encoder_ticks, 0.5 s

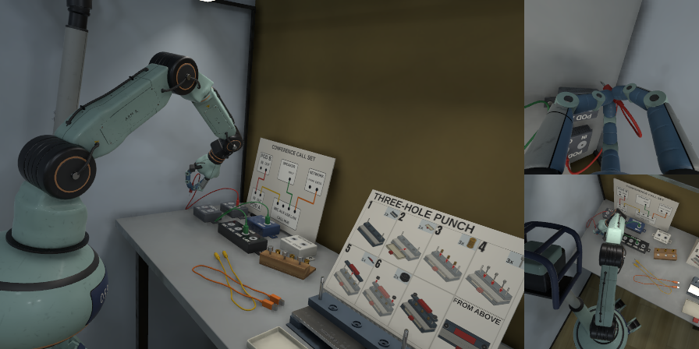R joints -46 43 82 37 58 -83, 271 516 136, -47 38 -80, -15 85 50, 2, tips 0 -6 141, 10 3 143, -10 2 143. Torso joints 257. Base. Camera 242 -911 539, 19 95 -23, 98 -18 7
1529,2538,2983,2468,2710,1101,2,0,-6,141,10,3,143,-10,2,143,257,0,0,2048

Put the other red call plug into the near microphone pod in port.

1548,2597,2943,2636,2618,793,0,0,0,138,-8,-2,133,8,-2,133,257,0,0,2048
